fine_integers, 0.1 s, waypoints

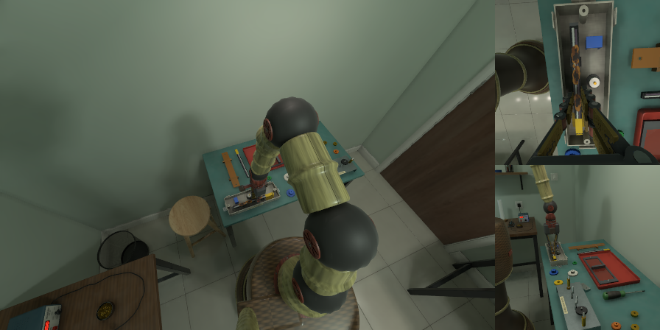R 448 71 795, -1 0 -100, 98 21 -1, 15. Base. Camera 49 183 1745, 55 -8 -83, -15 -99 0
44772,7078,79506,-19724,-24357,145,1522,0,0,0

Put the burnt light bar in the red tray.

48213,5244,85247,-19584,-24503,140,978,83,-35,0
